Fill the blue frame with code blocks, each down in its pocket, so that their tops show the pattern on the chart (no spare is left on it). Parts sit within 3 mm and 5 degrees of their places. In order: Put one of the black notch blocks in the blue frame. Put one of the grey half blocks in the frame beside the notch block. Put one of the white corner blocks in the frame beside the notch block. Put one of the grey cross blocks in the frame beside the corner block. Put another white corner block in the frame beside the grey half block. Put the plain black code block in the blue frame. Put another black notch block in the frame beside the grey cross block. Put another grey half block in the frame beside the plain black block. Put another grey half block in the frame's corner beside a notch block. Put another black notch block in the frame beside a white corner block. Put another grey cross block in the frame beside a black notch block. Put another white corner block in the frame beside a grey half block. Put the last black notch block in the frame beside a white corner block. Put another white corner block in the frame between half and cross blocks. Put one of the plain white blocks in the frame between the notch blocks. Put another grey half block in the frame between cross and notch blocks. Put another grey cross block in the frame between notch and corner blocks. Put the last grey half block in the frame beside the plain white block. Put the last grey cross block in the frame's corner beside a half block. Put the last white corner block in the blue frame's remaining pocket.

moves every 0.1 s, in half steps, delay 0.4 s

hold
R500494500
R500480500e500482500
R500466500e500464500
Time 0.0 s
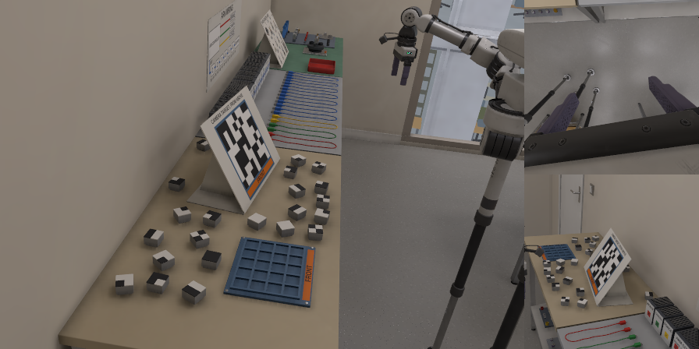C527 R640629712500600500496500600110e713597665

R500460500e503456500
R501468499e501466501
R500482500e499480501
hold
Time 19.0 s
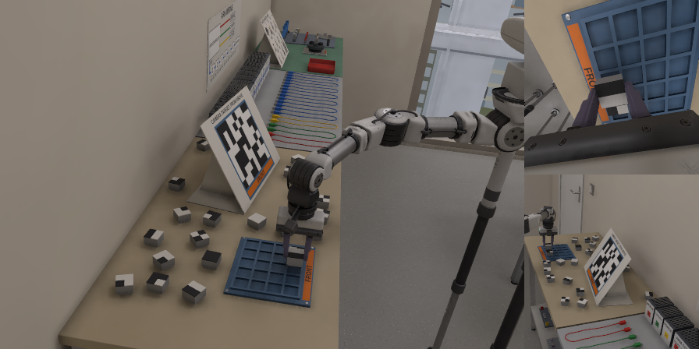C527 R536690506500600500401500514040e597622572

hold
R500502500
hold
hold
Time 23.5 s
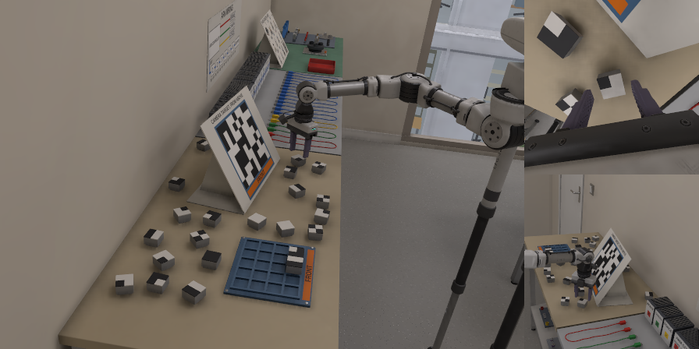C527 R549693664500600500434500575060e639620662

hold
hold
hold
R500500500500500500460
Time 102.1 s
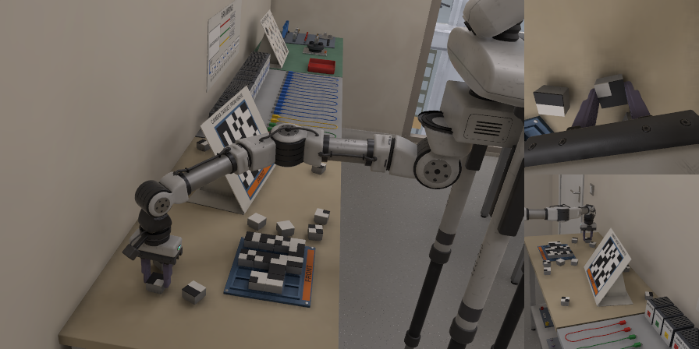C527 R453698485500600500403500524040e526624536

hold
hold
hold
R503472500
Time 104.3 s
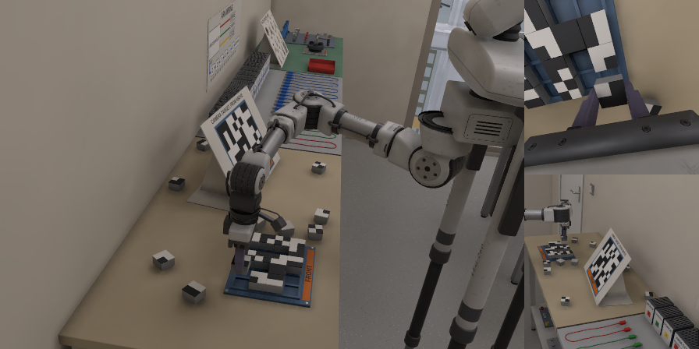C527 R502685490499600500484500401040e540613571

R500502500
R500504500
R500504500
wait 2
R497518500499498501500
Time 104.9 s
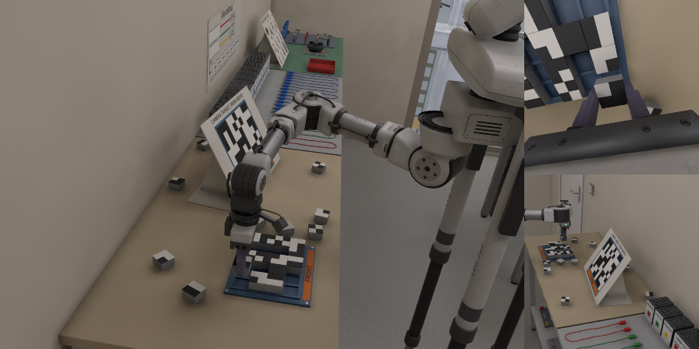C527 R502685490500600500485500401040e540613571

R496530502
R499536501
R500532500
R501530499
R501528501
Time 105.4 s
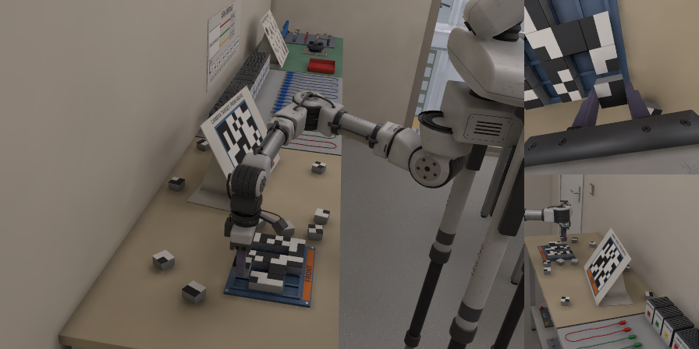C527 R502686490500600500486500401040e540614571

R501520501
R500514500499500501515
R499514499
hold
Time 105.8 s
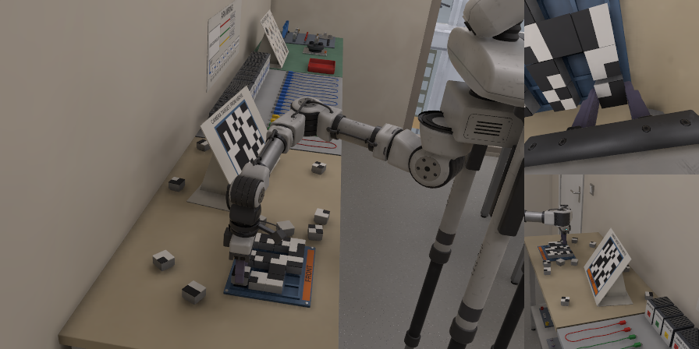C527 R502693490499600500486500401040e540619571

hold
hold
hold
hold
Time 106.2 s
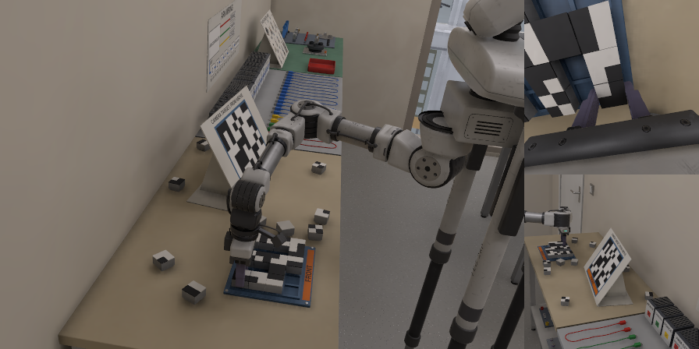C527 R502696490499600500486500401040e540620571

hold
hold
hold
R500500500
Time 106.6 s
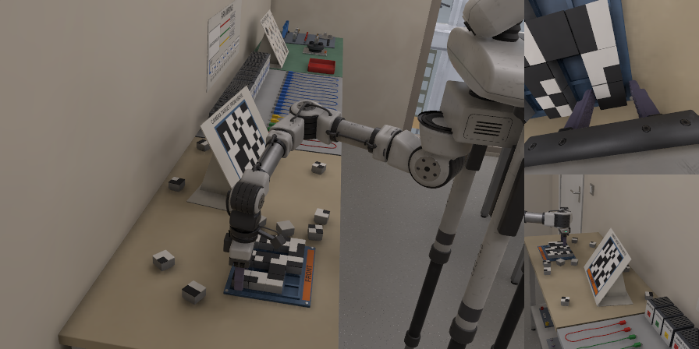C527 R502697490499600500486500401055e540620571

R500498500
R500496500
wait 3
R500470500500502500505
R493446502500510500500
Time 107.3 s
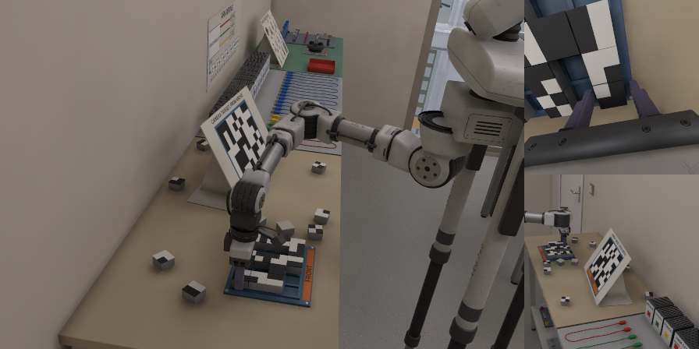C527 R502696490499600500486499401055e540620571

R468440511500542500500
R440452518501576499500e495472490
R424468522501596499500e489480482
R422478523500600500500e488488481
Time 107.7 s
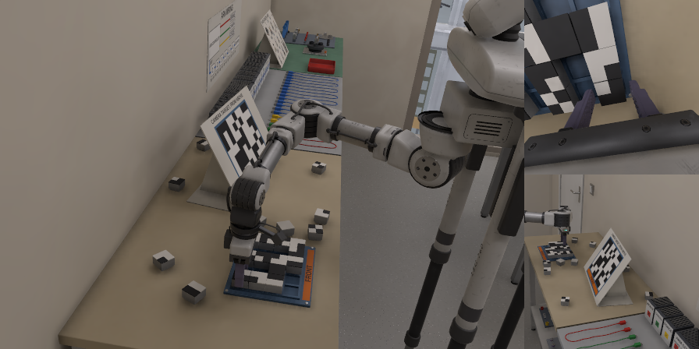C527 R502692490499600499485499401055e540619571

R423488524500602500500e488496481
R422490525500602500500e485498475
R419496525500602500500e484500474
R420498524500602500500e482502469
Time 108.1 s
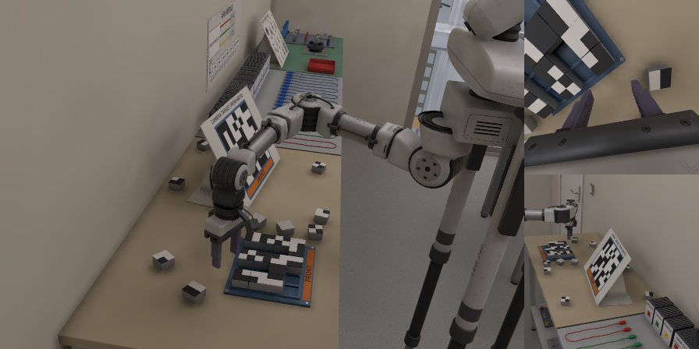C527 R490684494500600500437500423060e539614570

R420502524501602501500e482504467
R423506524501600501500e480508462
R424510522500594503500e480508460
R431514521500586503500
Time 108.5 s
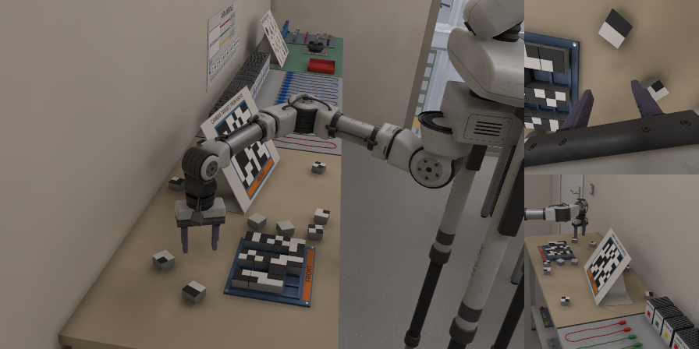C527 R474682499501600500401501484060e537614565

R450516516499564501500
R466518510500542500500
R483512503501520501500
R494506500501508501500
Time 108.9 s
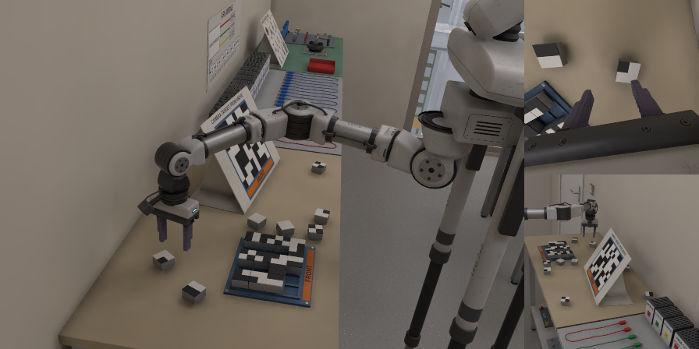C527 R458684505500600500414500551060e532615557

hold
hold
hold
hold
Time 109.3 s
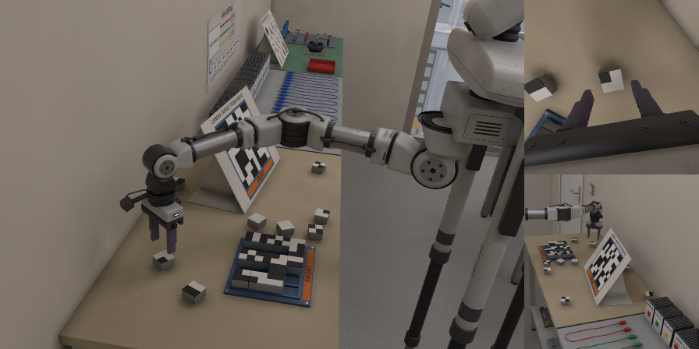C527 R452687506500600500430500572060e530618552

R500502500
R500504500
hold
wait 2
R501526501
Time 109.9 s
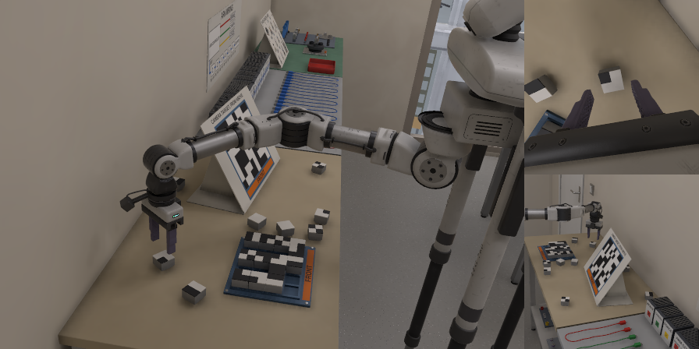C527 R452687506500600500431500572060e530618552

R501548501
R501558501
R500548500499500501460
R500532500500500500460
R500516500500500500460
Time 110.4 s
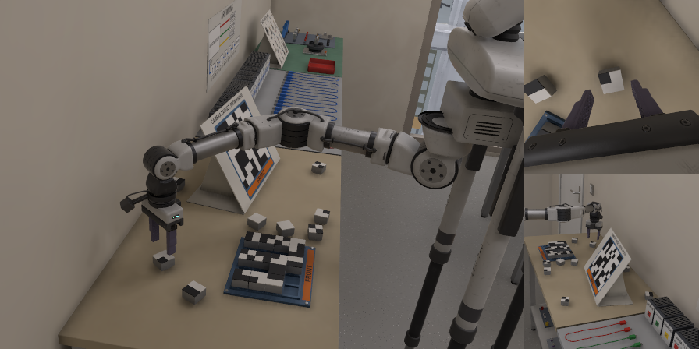C527 R452688506500600500431500572060e530619552

hold
R500500500500500500460
R500500500500500500490
R500500500500500500490
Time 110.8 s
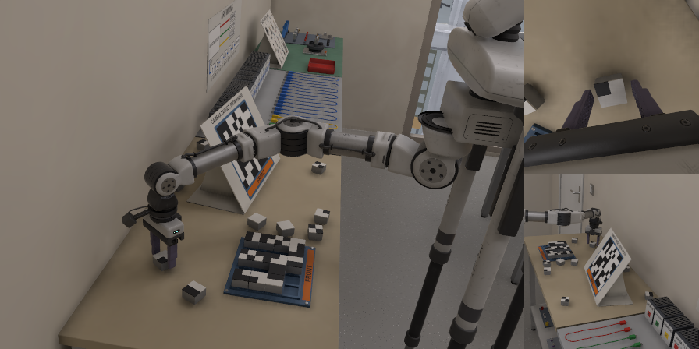C527 R453699507500600500431500572059e530625552

R500500500500500500490
hold
hold
hold
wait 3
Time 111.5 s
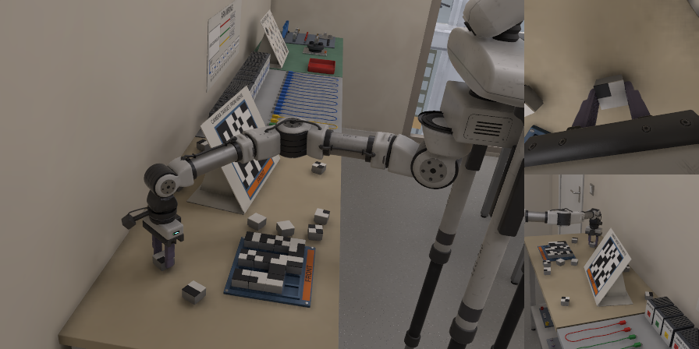C527 R452699507500600500431500572040e530625551

R500496500
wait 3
R501472501
R511448502500496500500
R547434514500484500500
R591440525500470500500e541456593
R617454536500460500500e559458610
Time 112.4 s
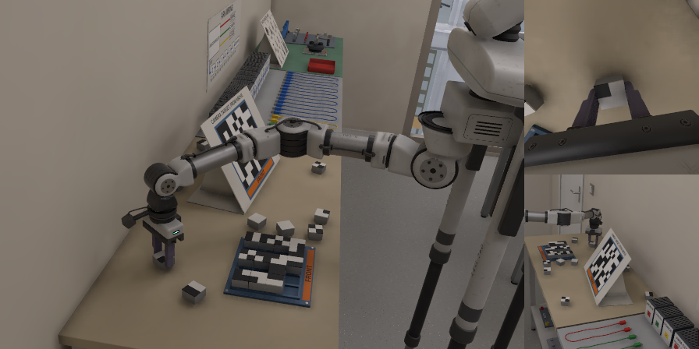C527 R452699507500600500431500572040e530625551

R630470537500454497500e566468602
R633486536501454496500e570480595
R633492536500454497500e572484587
R626500535500456497500e572490575
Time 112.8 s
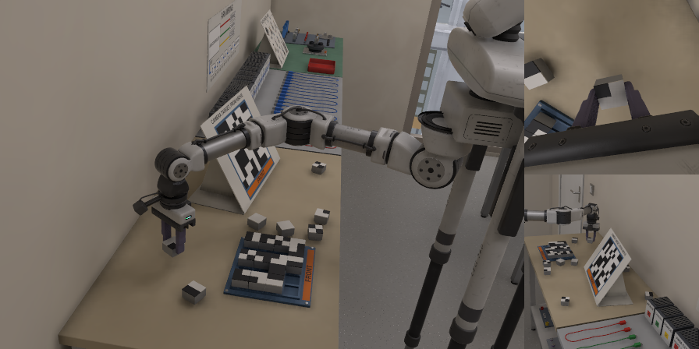C527 R461687509499600500423499564040e535619562

R613508531500460497500e566496564
R583516523500470497500
R553520514500480497500
R527516506
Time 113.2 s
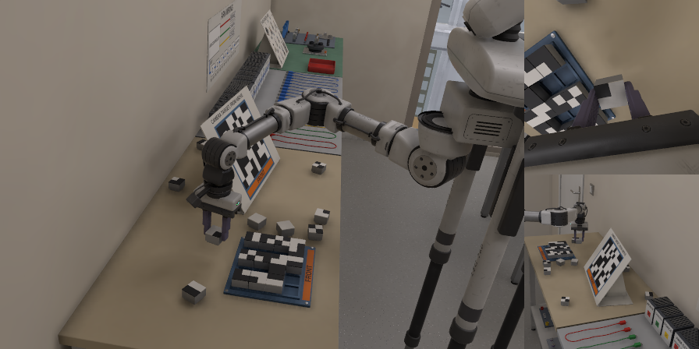C527 R487682516499600500407499537040e549613582

hold
hold
hold
hold
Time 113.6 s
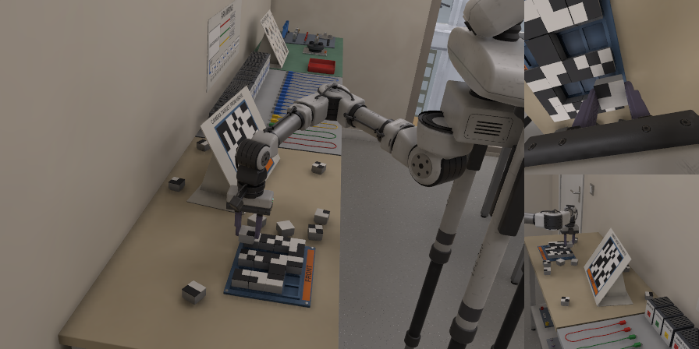C527 R505685520500600500401500516040e560613592

hold
R499504501
hold
R500502500
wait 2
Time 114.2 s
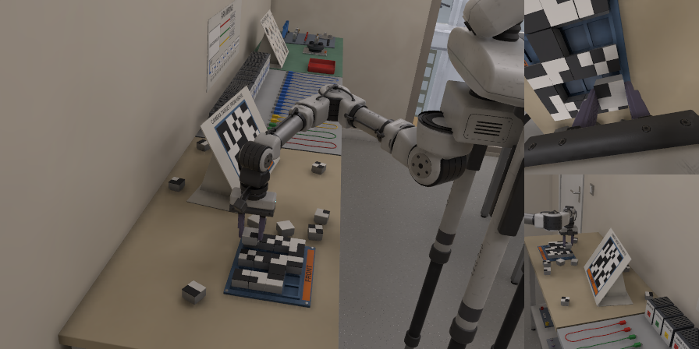C527 R506686520500600500401500515040e560614592

R500514500
R500524503499498501500
R500528503
R500522503
R500514500
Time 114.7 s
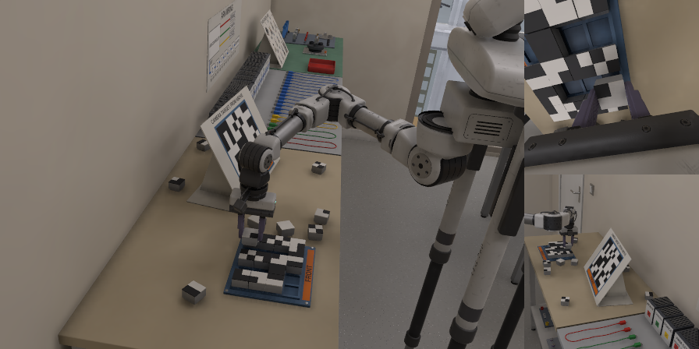C527 R506686521500600500401500515040e560614592

hold
hold
hold
hold
